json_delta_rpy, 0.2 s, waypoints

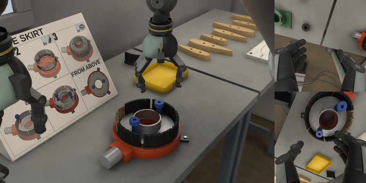R 429 -26 155, -1 -1 -100, 86 51 -1, 81, tips 0 -54 145, 23 44 147, 0 44 147, -23 44 147. L 466 432 266, 0 0 -100, 0 -100 0, 81, tips 0 54 146, 23 -44 147, 0 -44 147, -23 -44 147. Base. Camera 121 671 593, 40 -75 -53, -88 -48 0

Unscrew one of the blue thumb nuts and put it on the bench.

{"right": {"position": {"x": -6.1, "y": 4.1, "z": -16.7}, "rotation": {"roll": 0.4, "pitch": 0.3, "yaw": -3.0}, "grip": 0.49, "thumb": {"thumb_x": 0.0, "thumb_y": 9.0, "thumb_z": 0.0}, "index": {"index_x": 0.0, "index_y": -12.0, "index_z": 0.0}, "middle": {"middle_x": 0.0, "middle_y": -12.0, "middle_z": 0.0}, "ring": {"ring_x": 0.0, "ring_y": -12.0, "ring_z": 0.0}}, "left": {"position": {"x": 0.0, "y": 0.0, "z": -0.2}, "rotation": {"roll": 0.0, "pitch": -0.1, "yaw": 0.0}, "grip": 0.50, "thumb": {"thumb_x": 0.0, "thumb_y": -9.0, "thumb_z": 0.0}, "index": {"index_x": 0.0, "index_y": 12.0, "index_z": 0.0}, "middle": {"middle_x": 0.0, "middle_y": 12.0, "middle_z": 0.0}, "ring": {"ring_x": 0.0, "ring_y": 12.0, "ring_z": 0.0}}, "base": {"forward": -0.1, "left": 0.0, "turn_left": 0.0}}
